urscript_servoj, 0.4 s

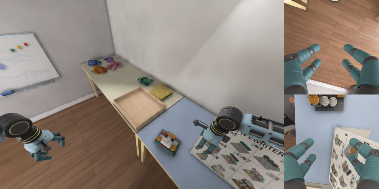R joints 87 89 -106 131 77 -76 83, 338 -326 212, 1 0 -100, 77 -64 0, 69, tips 19 -43 131, 19 43 131, -19 43 131, -19 -42 131. L joints 72 101 -89 124 83 -74 -7, 328 420 222, 1 0 -100, -86 51 -1, 45, tips 18 31 131, 19 -30 131, -19 -31 131, -19 30 131. Torso joints 772. Base. Camera 136 -2 739, 74 -2 -67, -3 -100 0
servoj([1.5270, 1.5483, -1.8476, 2.2839, 1.3509, -1.3248, 1.4563]) # right
rq_move(97) # right
set_thumb([0.019, -0.043, 0.131]) # right
set_index([0.019, 0.043, 0.131]) # right
set_middle([-0.019, 0.043, 0.131]) # right
set_ring([-0.019, -0.042, 0.131]) # right
servoj([1.2536, 1.7628, -1.5516, 2.1566, 1.4565, -1.2866, -0.1304]) # left
rq_move(152) # left
set_thumb([0.018, 0.031, 0.131]) # left
set_index([0.019, -0.030, 0.131]) # left
set_middle([-0.019, -0.031, 0.131]) # left
set_ring([-0.019, 0.030, 0.131]) # left
set_torso([0.772])
set_base([0.000, 0.000, 0.0000])

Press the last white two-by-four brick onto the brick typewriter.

halt
